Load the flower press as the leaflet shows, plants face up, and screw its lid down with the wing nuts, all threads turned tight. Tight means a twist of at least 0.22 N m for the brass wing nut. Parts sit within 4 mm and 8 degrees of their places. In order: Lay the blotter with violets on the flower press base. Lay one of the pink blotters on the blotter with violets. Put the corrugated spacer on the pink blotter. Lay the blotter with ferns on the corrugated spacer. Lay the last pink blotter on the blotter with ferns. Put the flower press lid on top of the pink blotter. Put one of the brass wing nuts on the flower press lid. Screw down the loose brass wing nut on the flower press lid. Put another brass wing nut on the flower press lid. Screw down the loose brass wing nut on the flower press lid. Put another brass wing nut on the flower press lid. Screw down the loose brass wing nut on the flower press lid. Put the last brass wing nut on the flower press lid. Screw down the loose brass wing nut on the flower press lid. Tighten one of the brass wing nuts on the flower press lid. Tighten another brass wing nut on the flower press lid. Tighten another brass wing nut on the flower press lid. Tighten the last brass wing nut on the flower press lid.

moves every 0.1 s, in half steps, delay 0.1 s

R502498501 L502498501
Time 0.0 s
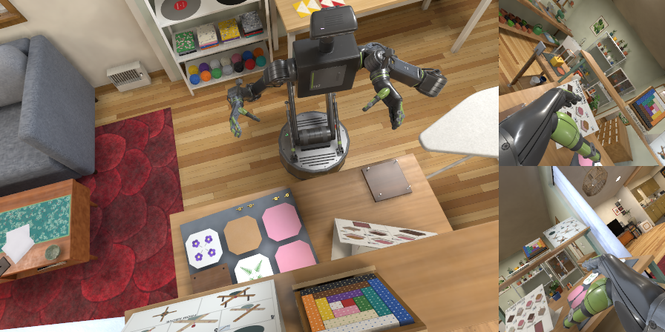C565 R459780427568508427433467433096t515488623i521606624m504606625r487607622l472604602e456846522 L582727394447512416416482551096t515512623i521394624m504394625r487393622l472396602e648759448

R502494501 L503494499
R503484499e500484500 L503484499e500486500
R503468499e502470501 L502470501e500470500
R503456499e500458500 L502456501e500458500
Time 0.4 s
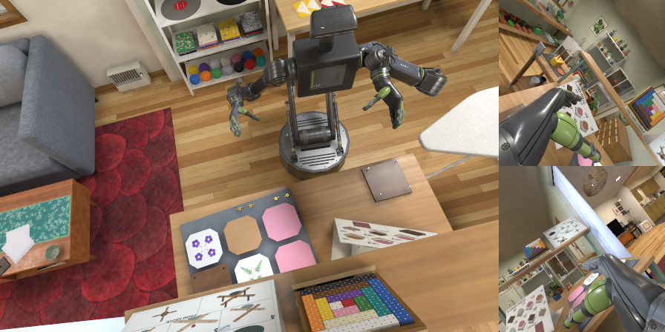C565 R459778427568508427433467433096t515488623i521606624m504606625r487607622l472604602e456845522 L582724394447512416416482551096t515512623i521394624m504394625r487393622l472396602e648758448

R502446501e491452495 L503448499e497452501
R502446501e490454497 L503448499e497454501
R502454501e497458498 L502456501e500458500
R502460501e502460501 L503460502e500460500
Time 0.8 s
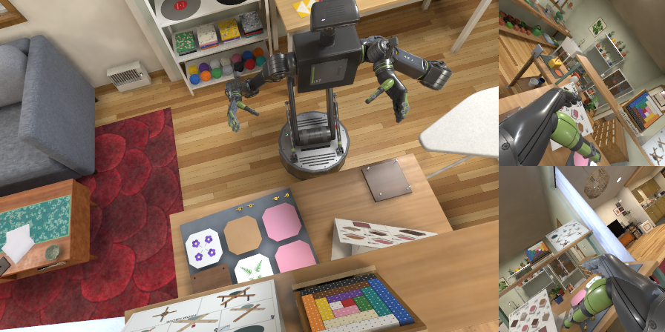C565 R459767427568508427433467433096t515488623i521606624m504606625r487607622l472604602e454835521 L582714393447512416416482551096t515512623i521394624m504394625r487393622l472396602e647748448

R502460501e502460501 L503460502e500462500
R503460499e502460501 L503460502e500462500
R503458499e503460499 L502460501e500460500
R502454501e500458500 L503456499e500456500
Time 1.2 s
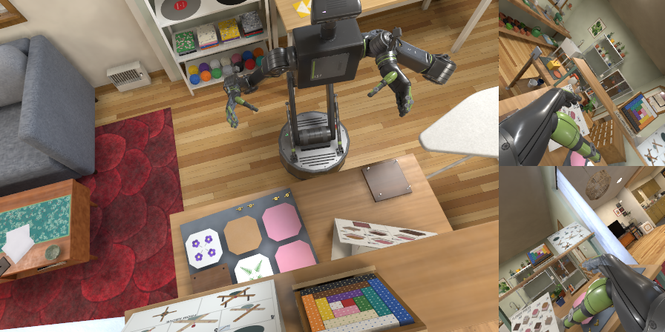C565 R459759427568508427433467433096t515488623i521606624m504606625r487607622l472604602e454826521 L582705394447512416416482551096t515512623i521394624m504394625r487393622l472396602e647740448

R502456501e502458501 L503458499e502458501
R503464502e507462504 L503464502e503462499
R503476502e515470506 L502476504e504472500
L503490502
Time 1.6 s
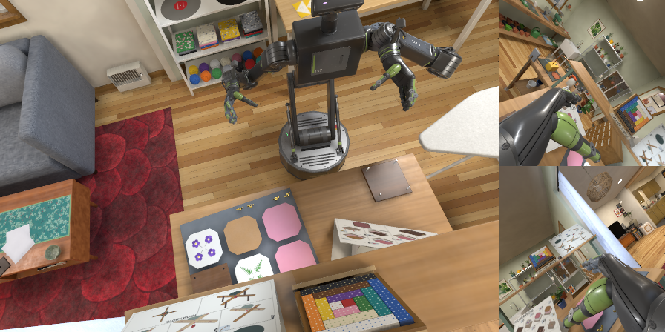C565 R459750427568508427433467433096t515488623i521606624m504606625r487607622l472604602e455817522 L582697393447512416416482551096t515512623i521394624m504394625r487393622l472396602e648731448

R502496501
hold
hold
R501496503
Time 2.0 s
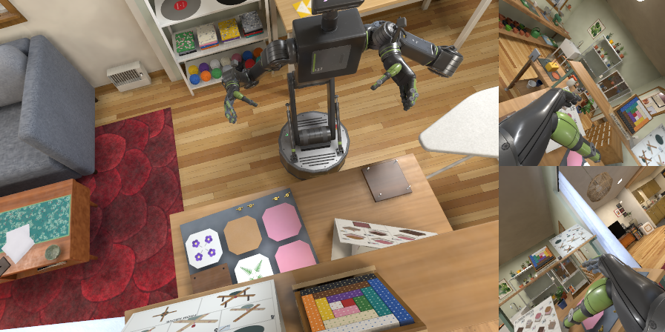C565 R459750427568508427433467433096t515488623i521606624m504606625r487607622l472604602e456816522 L582697393447512416416482551096t515512623i521394624m504394625r487393622l472396602e648729448

hold
Li499500500m500508500r500503501
Li497500500m500530494r500525500l501510505
Li495500500m501553474r501555484l504540505
Li495500500m502551453r502559458l507562483
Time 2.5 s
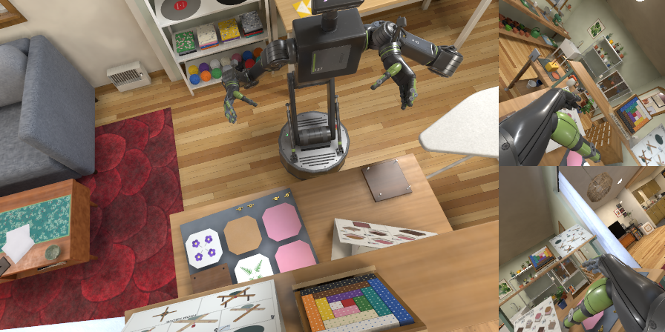C565 R459750427568508427433467433096t515488623i521606624m504606625r487607622l472604602e456816522 L582697393447512416416482551087t515512623i518395624m504427618r488422620l473410609e648729448

Lm502530457r502538446l506552457
Lm501509475r502512462l503524456
Ll500502473
Ll500499491
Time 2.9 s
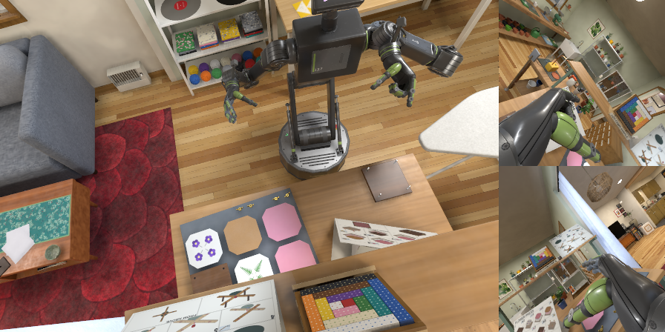C565 R459750427568508427433467433096t515488623i521606624m504606625r487607622l472604602e456816522 L582697393447512416416482551072t515512623i515395624m506456575r490460568l478462563e648729448

Lr500500499l500499497
L501494503t500491502i500515502l501500499
L501488503t500488502i500517502
L503484502t500487501i500515501
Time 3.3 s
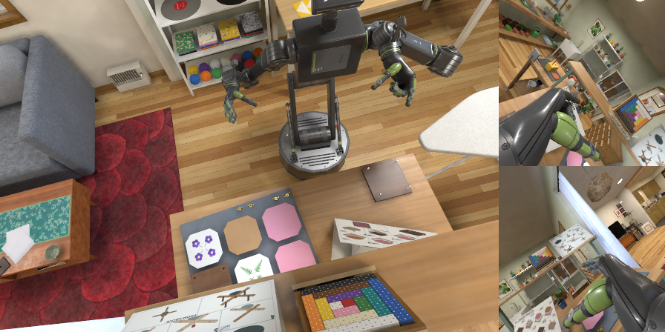C565 R459750427568508427433467433096t515488623i521606624m504606625r487607622l472604602e456816522 L582696393447512416416482551063t515508624i515403625m506456575r490460567l479461560e648729448

L503490502t500490500i500511500
Lt500491500i500511500
Lt500490500i500511500
Lt500490500i500511500
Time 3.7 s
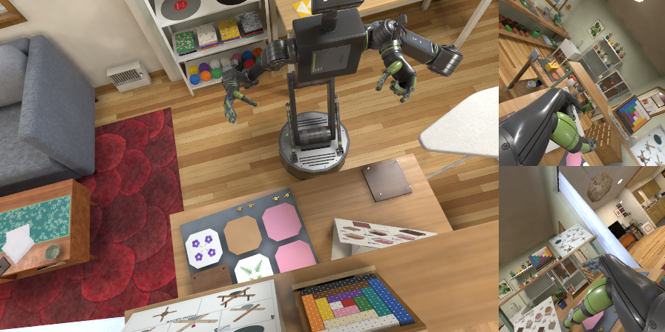C565 R459750427568508427433467433096t515488623i521606624m504606625r487607622l472604602e456816522 L582695393447512416416482551041t515494625i515419626m506456575r490460567l479461560e647728448

Lt500491500i500512500
Lt500491500i500513500
L505496503t500491500i500507500
Lt500490499i500505499
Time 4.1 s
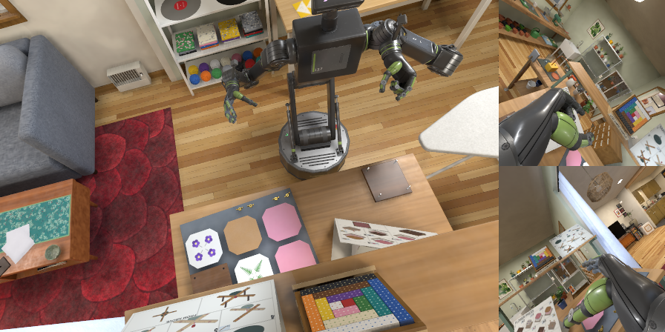C565 R459750427568508427433467433096t515488623i521606624m504606625r487607622l472604602e456816522 L582695393447512416416482551023t515482625i515434626m506456575r490460567l479461560e647728448

Lt500489499
Lt500494499i501509498m500500499r500500499l500500499
Lt500499500i500501500m500500499
Lt500499500i500501500
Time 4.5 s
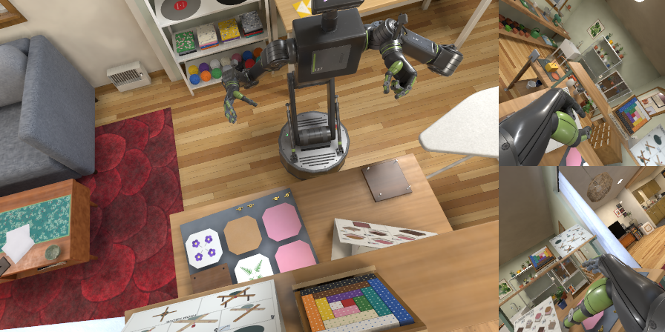C565 R459750427568508427433467433096t515488623i521606624m504606625r487607622l472604602e456816522 L582694393447512416416482551009t515472624i516440624m506456574r490460566l479461560e647728448

Lt501486496i502511496m500500498r500500498l500500498
Lt500499500i500499500m500500501r500500501l500500501 B501498499
Lt501491498i501507498m500500499r500500499l500500499 B502493496
Lt499505502i498491503m500500501r500500501l500500501 B504487493
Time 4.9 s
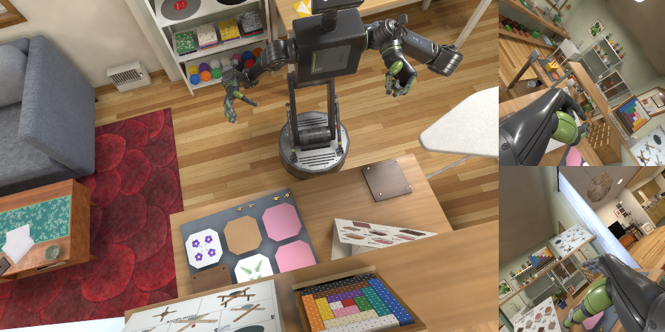C565 R459750427568508427433467434096t515488623i521606624m504606625r487607622l472604602e455816522 L581694393447512416416482551002t516467623i517444624m506456574r490460566l479461559e646728447

Lm500500501 B507481490
B509475488
B511470485
B512465482
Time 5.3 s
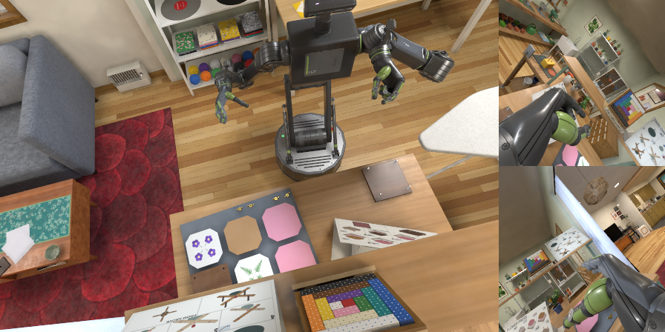C565 R448750426566508425431467436096t515488623i521606624m504606625r487607622l472604602e449816521 L570694389444512418417482553007t515469624i515438626m506456575r490460566l479461559e638728442

B513460479
B515456477
B517451475
B518447473
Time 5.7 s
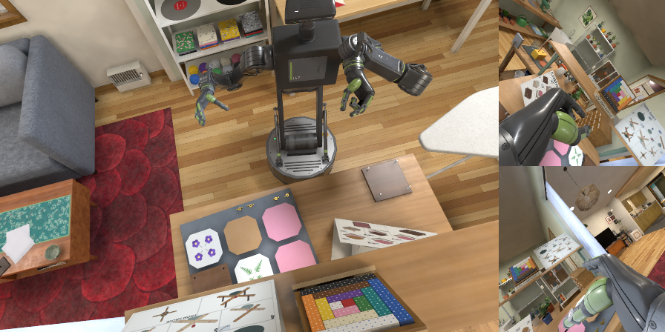C565 R425750425561508421427467440096t515488623i521606624m504606625r487607622l472604602e433816520 L544694380439512422421482559008t515470624i515438626m506456575r490460566l479461560e617728429

B518444472
B519442470
B520440469
B520438468
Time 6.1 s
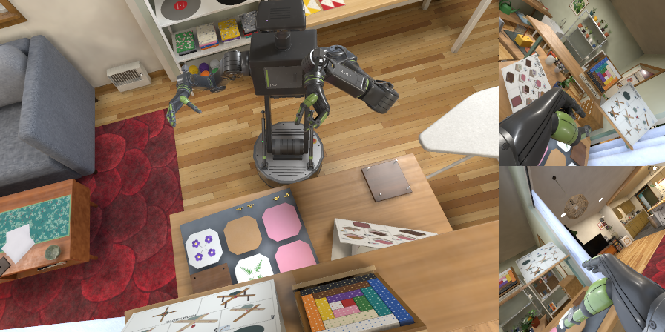C565 R393750426554508416422467447096t515488623i521606624m504606625r487607622l472604602e411816520 L508695370432512427427482565008t515470624i515438626m506456575r490460566l479461560e586728414

B520436467
B521435467
B521436467
L502498504 B521436467
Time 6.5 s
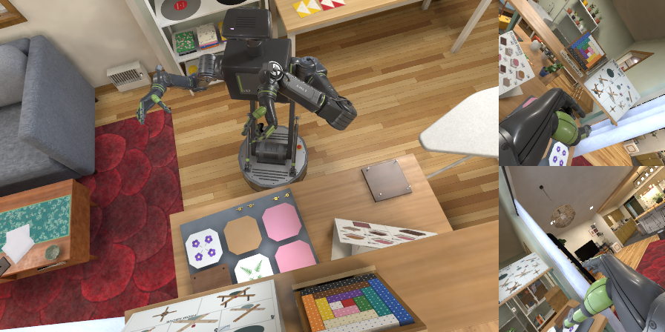C565 R358750431545508411417467455096t515488623i521606624m504606625r487607622l472604602e385816523 L467695364426512434433482572008t515470624i515438626m506456575r490460566l479461560e550728400

B521437468
B521438469
B519441470
B518444471
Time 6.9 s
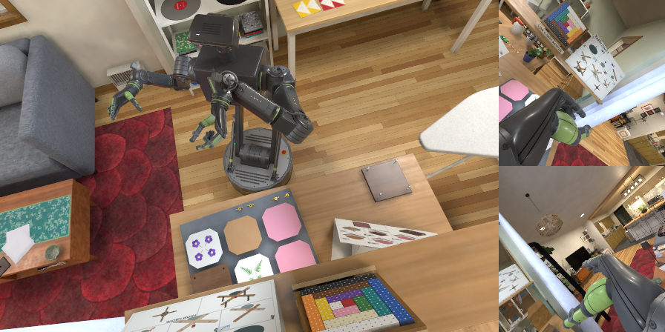C565 R324750439536508407413468463096t515488623i521606624m504606625r487607622l472604602e360816528 L426695362420512442441482578008t515470624i515438626m506456575r490460566l479461560e511728389

B518446472
B517450474
B515454476
B514458478
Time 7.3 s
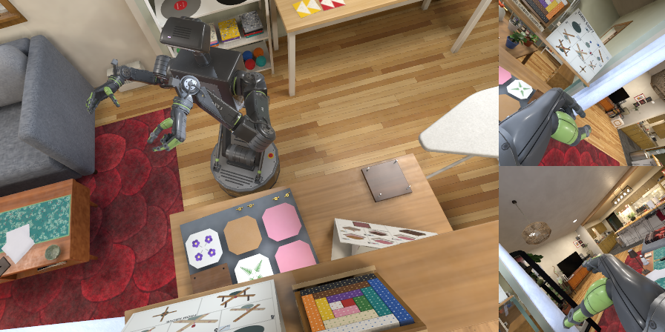C565 R294750449528508404410468471096t515488623i521606624m504606625r487607622l472604602e335816536 L388695363415512449448482583008t515470624i515438626m506456575r490460566l479461560e471728382

B513463481
B511469484
B509474487
B507479489
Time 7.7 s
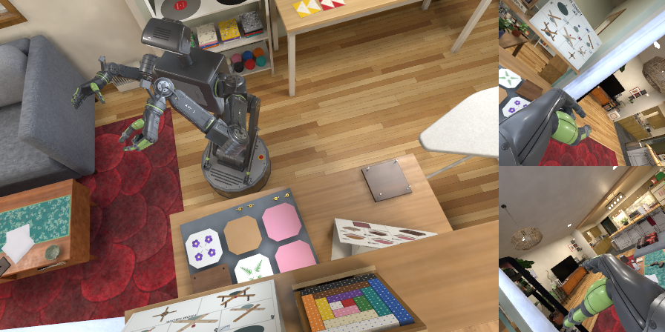C565 R279750456523508403409468475096t515488623i521606624m504606625r487607622l472604602e325816539 L369695366412512453452482586008t515470624i515438626m506456575r490460566l479461560e455728380

B505485492
B503491495
B502496498
hold
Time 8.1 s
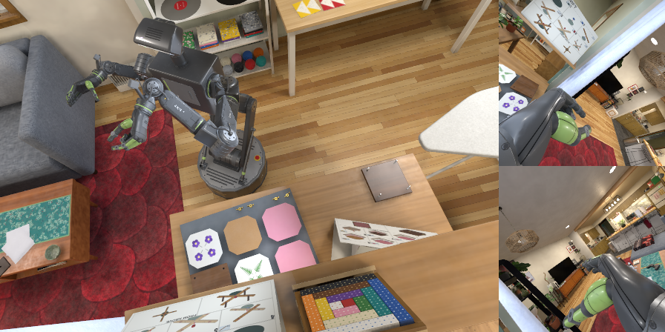C565 R272750459521508403408468477096t515488623i521606624m504606625r487607622l472604602e319816542 L360695367411512455454482587008t515470624i515438626m506456575r490460566l479461560e445728380

hold
hold
hold
hold
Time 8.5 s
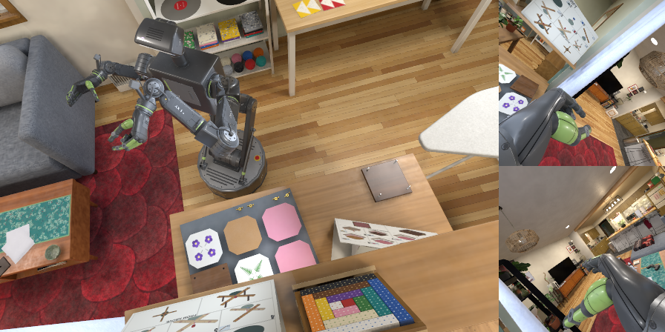C565 R272750458521508403408467477096t515488623i521606624m504606625r487607622l472604602e318816542 L361695367411512455454482587008t515470624i515438626m506456575r490460566l479461560e444728380

hold
hold
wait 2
L501496498497500501500
L497490498496502502500
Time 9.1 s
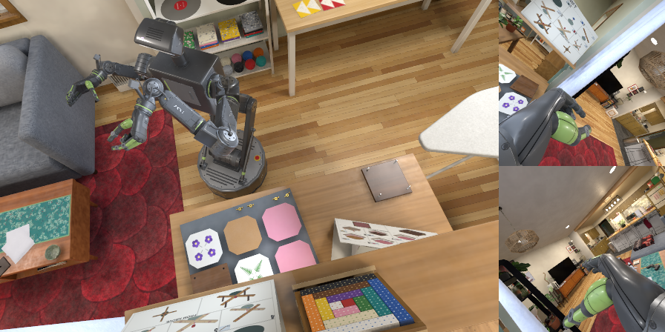C565 R272750459521508403408467477096t515488623i521606624m504606625r487607622l472604602e318816542 L360694367411512455454482587008t515470624i515438626m506456575r490460566l479461560e444728380

L493486496493504505500
L491480495488506505500
L489474491483506506500
L487468490480506507500
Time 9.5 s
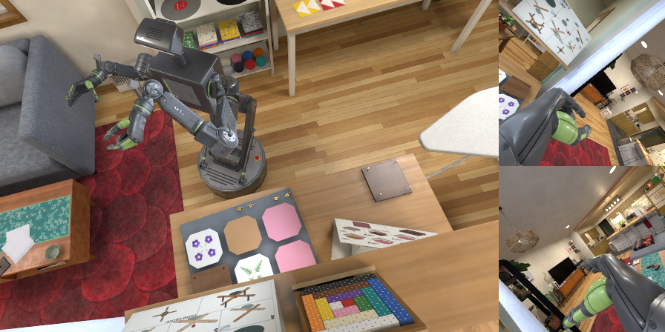C565 R272750459521508403408467477096t515488623i521606624m504606625r487607622l472604602e318816542 L358691366410506458457487589008t515470624i515438626m506456575r490460566l479461560e444729379

L484464491476508509500
L483460493472508509500e496516495
L485456494467508509500e496518495
L483452497461508508500e496520495
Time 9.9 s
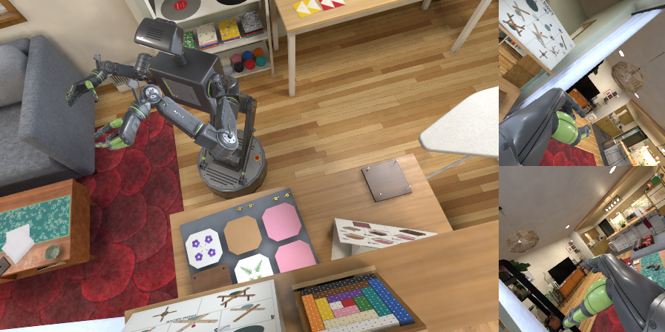C565 R272750459521508403408467477096t515488623i521606624m504606625r487607622l472604602e318816542 L354683364407493463462502593008t515470624i515438626m506456575r490460566l479461560e444731379

L486450501456508505500e499522495
L485452505452508503500
L485456510448506502500
L484462516443504499500e500522496
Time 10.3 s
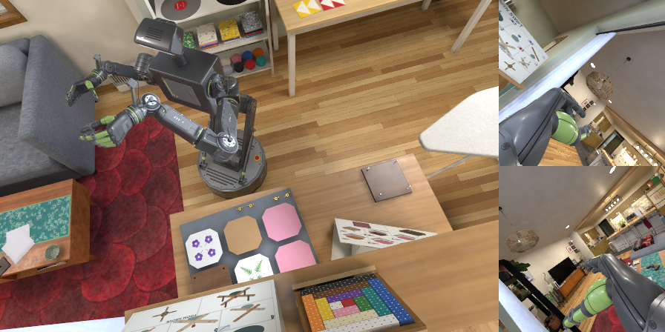C565 R272750459521508403408467477096t515488623i521606624m504606625r487607622l472604602e318816542 L349672364406480473468532589008t515470624i515438626m506456575r490460566l479461560e443735378

L482470524438502495500e496526495
L480480530434502490500e496530495
L476496534432500486500
L472510537429498482500
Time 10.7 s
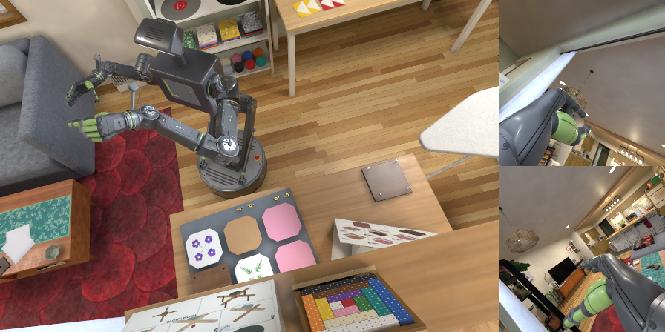C565 R272750459521508403408468477096t515488623i521606624m504606625r487607622l472604602e318816542 L344666370404475486472570565008t515470624i515438626m506456575r490460566l479461560e443740377

L465528540427496479500
L460550537425494473500
L455570534424492468500
L455590527424492463500
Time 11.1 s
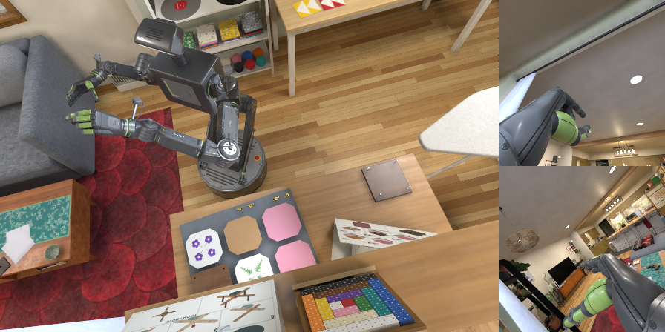C565 R272750459521508403408467477096t515488623i521606624m504606625r487607622l472604602e318816542 L336675378401488492487598517008t515470624i515438626m506456575r490460566l479461560e443745376

L454612515424492459500
L457630503426492453500
Re502500501 L464644491428492449500e502526501
L475656476430492446500e502530501
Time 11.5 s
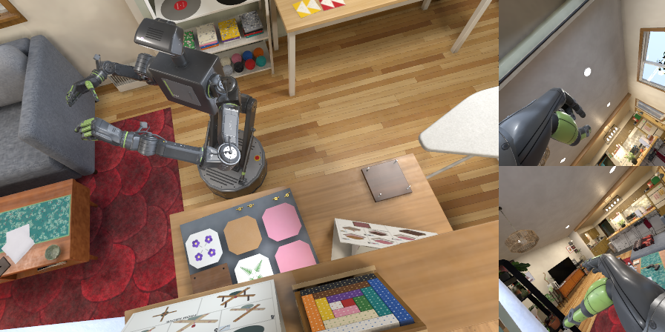C565 R272750459521508403408467477096t515488623i521606624m504606625r487607622l472604602e318816542 L324706380403518483523587456008t515470624i515438626m506456575r490460566l479461560e443754376

L483666461433490441500e499530502
L499670449436492438500e503526502
L517670438440492436500e503524502
L534668429447492432500e505526503
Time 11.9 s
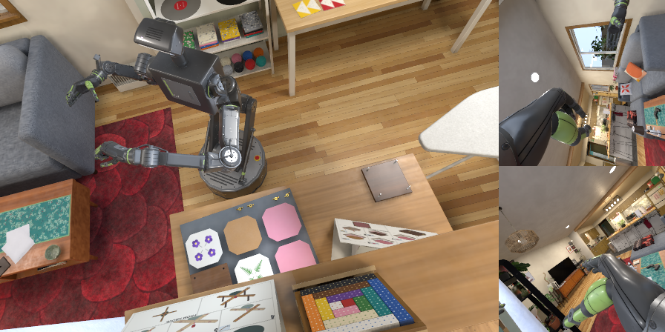C565 R272750459521508403408468477096t515488623i521606624m504606625r487607622l472604602e319815542 L323739370417542465553546429008t515470624i515438626m506456575r490460566l479461560e443759376

L549658427452492431500e501522503
L563646426457494431500e501518503
L577632427461494431500e502520504
L587616428466492434500e502520504
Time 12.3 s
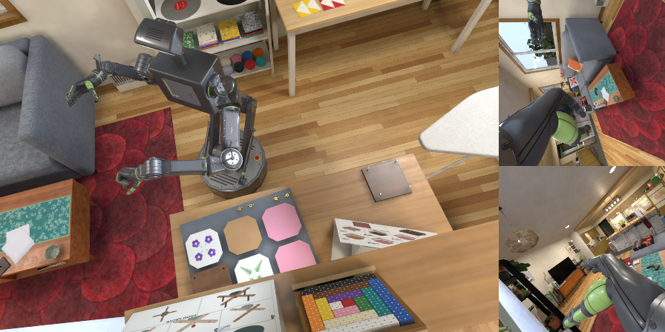C565 R272750459521508403408467477096t515488623i521606624m504606625r487607622l472604602e318815542 L337777351450562440565482426008t515470624i515438626m506456575r490460566l479461560e444765377

L595602435472492436500e502520504
L597586443476492438500e498518503
L597570452481492441500e498516503
L593554459485492445500e498514503
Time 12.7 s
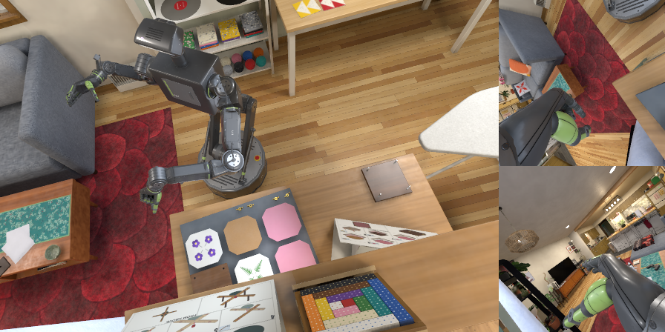C565 R272750458521508403408467477096t515488623i521606624m504606625r487607622l472604602e318816542 L356796339479565427553445436008t515470624i515438626m506456575r490460566l479461560e444769378

L589544466488492449500e498514503
L581532475489492455500e501510503
L574524480492492461500e501512503
L565514484494492466500e498512503
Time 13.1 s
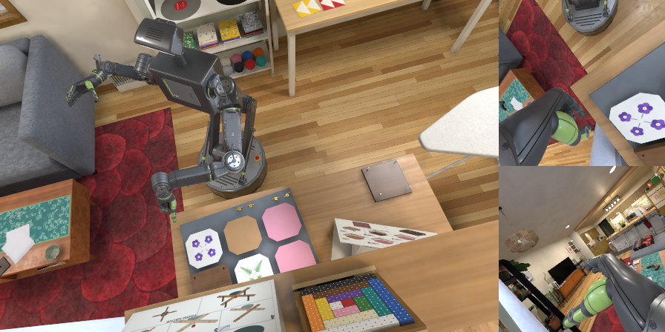C565 R272750458521508403408468477096t515488623i521606624m504606625r487607622l472604602e318816542 L375805331507561421532424444008t515470624i515438626m506456575r490460566l479461560e444772379

L554510490495492472500e498510503
L542508494497494477500e499506502
L533506496498496483500e500502500
L522500499498498487500e500500500
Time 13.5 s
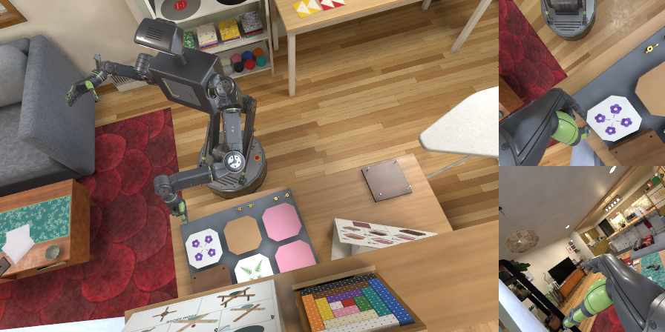C565 R272750458521508403408468477096t515488623i521606624m504606625r487607622l472604602e318816542 L387808328523556420518417447008t515470624i515438626m506456575r490460566l479461560e445774379

L512496500499498495500e497502501
hold
L503500502
hold
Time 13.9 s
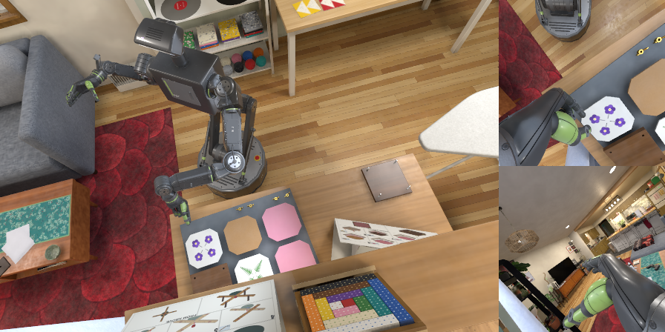C565 R272750459521508403408467477096t515488623i521606624m504606625r487607622l472604602e318815542 L389808328525555420516416448008t515470624i515438626m506456575r490460566l479461560e444774379

hold
L505518499498500499500
L509542496497500498500
L514562492494500499500
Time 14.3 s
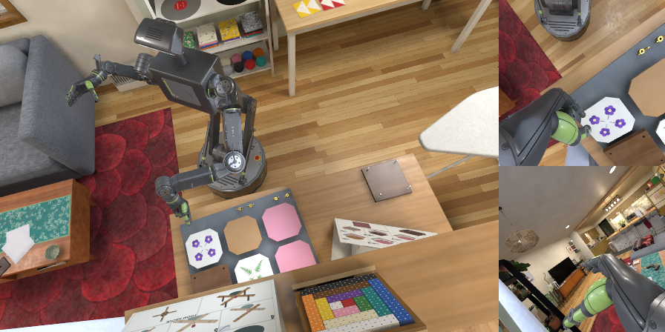C565 R272750459521508403408467477096t515488623i521606624m504606625r487607622l472604602e318815542 L389811328525554420516416448008t515470624i515438626m506456575r490460566l479461560e445775380

L517568491494500499500
L516562493496500500500
L510550494496500500500
L507540495
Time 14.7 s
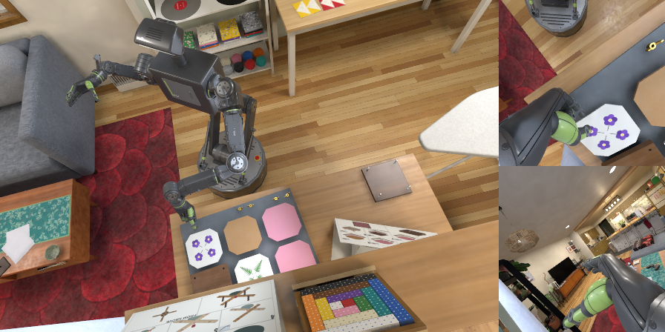C565 R272750458521508403408467477096t515488623i521606624m504606625r487607622l472604602e318816542 L392824326526551418515414452008t515470624i515438626m506456575r490460566l479461560e447781382

L506534494
L507524488
L508514482
L509504480
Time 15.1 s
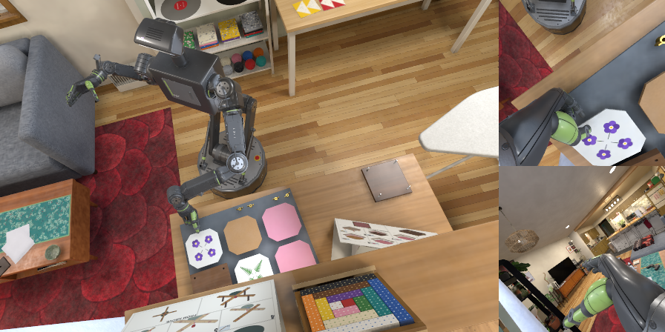C565 R272750459521508403408467477096t515488623i521606624m504606625r487607622l472604602e318815542 L393831323526550417515413453008t515470624i515438626m506456575r490460566l479461560e447784383

L508500477
L509498475
L508496477
L505496487
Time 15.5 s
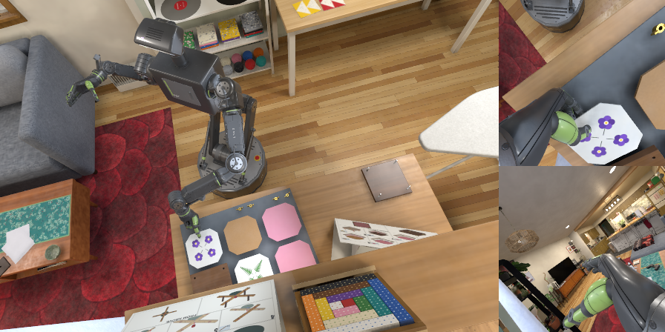C565 R272750458521508403408467477096t515488623i521606624m504606625r487607622l472604602e318815542 L395832318526550417515413453008t515470624i515438626m506456575r490460566l479461560e446783383

hold
hold
Lt500495500i501506500
hold
Lt500495500i501506500
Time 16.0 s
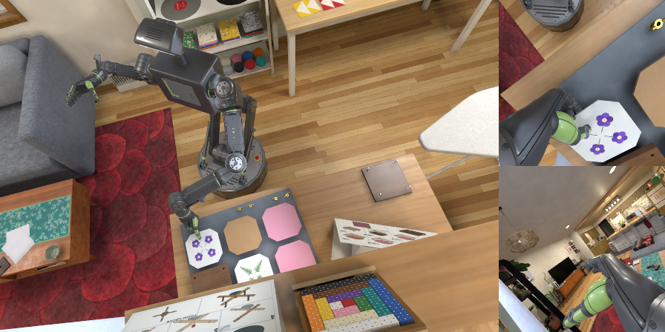C565 R272750459521508403408467477096t515488623i521606624m504606625r487607622l472604602e318816542 L395832317526550417515413453005t515467624i516440626m506456575r490460566l479461560e446783382

Lt500496500i500506500
Lt500496500i500506500
Lt500499500i500504499
Lt501493498i502508497m500500499l500500499
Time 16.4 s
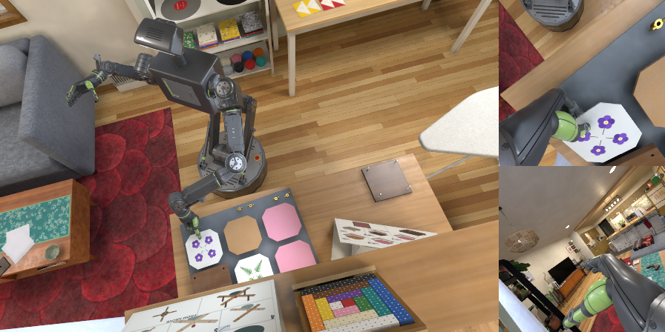C565 R272750458521508403408467477096t515488623i521606624m504606625r487607622l472604602e318816542 L395832317526550417515413453000t515466625i516445627m506456575r490460566l479461560e446783382

Lt501485495i502512495m500500497r500500497l500500497
Lt502479492i503513494l501500497
Lt501480493i502511495m500500497r500500497
Li501509495m500500497r500500497l501499498
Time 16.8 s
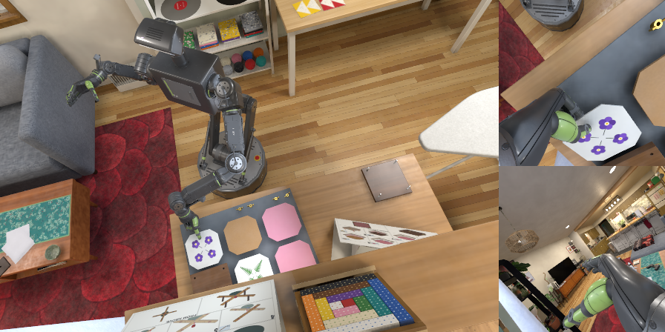C565 R272750459521508403408467477096t515488623i521606624m504606625r487607622l472604602e318815542 L395831317526549417515413453000t515468625i518450625m506456572r490460563l479461557e446782382

Lm500500497l501499498
hold
L502498501t502482494m500500497r500500497l500500498
L502486501
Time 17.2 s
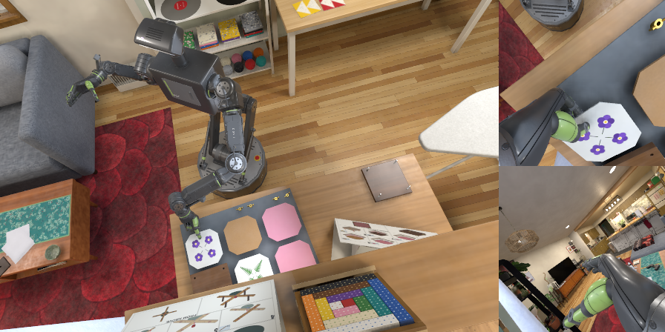C565 R272750458521508403408467477096t515488623i521606624m504606625r487607622l472604602e318816542 L395832317526549417515413453000t515463624i517449625m506456568r491460560l479460554e446783382

L502474501
L503466502t502485494i502512495m500500497r499499498l500499498
L503462502
L502448501
